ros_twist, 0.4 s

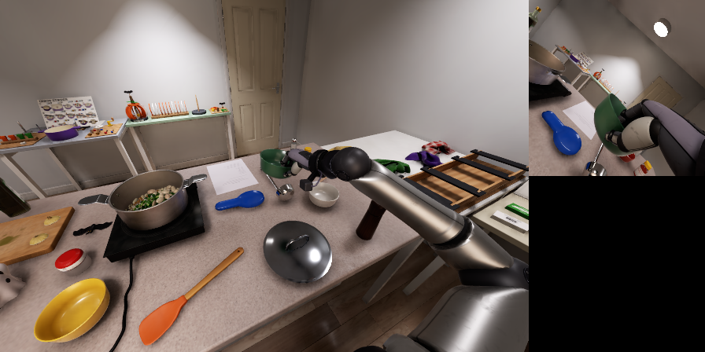R 497 -270 1173, 45 18 -87, 88 6 47, 0, tips 12 35 104, 17 45 105, 4 43 104, -10 43 102. Base. Head -24 35. Camera 130 -39 1467, 74 -33 -58, -41 -91 0

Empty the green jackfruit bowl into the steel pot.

twist: {linear: {x: -0.071, y: -0.227, z: 0.001}, angular: {x: -0.11, y: -0.03, z: -0.13}}
gripper: {position: 0.000}
thumb: {thumb_x: 0.000, thumb_y: 0.000, thumb_z: 0.000}
index: {index_x: 0.000, index_y: 0.000, index_z: 0.000}
middle: {middle_x: 0.002, middle_y: 0.000, middle_z: -0.001}
ring: {ring_x: 0.000, ring_y: 0.000, ring_z: 0.000}
cmd_vel: {linear: {x: 0.000, y: 0.000}, angular: {z: 0.000}}
head: {pan: 0.00, tilt: 0.00}
